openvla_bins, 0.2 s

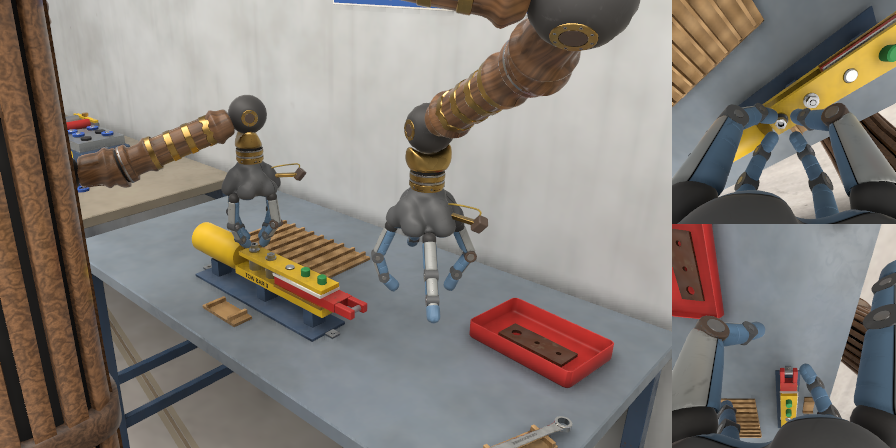R 154 103 1144, 0 92 39, -100 1 0, 79, tips 0 -50 179, 144 0 160, 0 49 179, -144 0 160. L -186 29 1454, 1 93 38, 82 21 -54, 33, tips 0 27 179, 26 0 179, 0 -26 179, -26 0 179. Base. Camera 735, 0 -92 -38

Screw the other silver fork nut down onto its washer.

128 128 128 128 128 128 104 128 128 128 128 128 128 128 128 128 128 128 128 126 133 132 128 58 99 43 128 128 128 128 128 128 128 128 128 128 128 128 128 128 128
